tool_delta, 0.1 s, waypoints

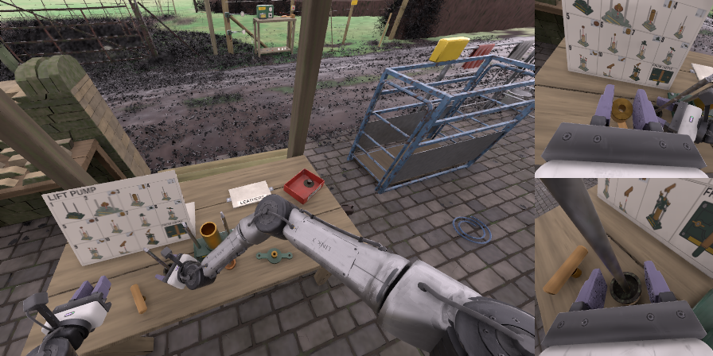R -360 714 214, -87 44 24, 27 -1 96, 59. L -462 568 123, -29 37 88, 95 0 32, 30. Base. Camera 1520, 0 74 67, 100 0 0

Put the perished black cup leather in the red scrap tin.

R500500500500500501482 L500500499500500501497 B500500500
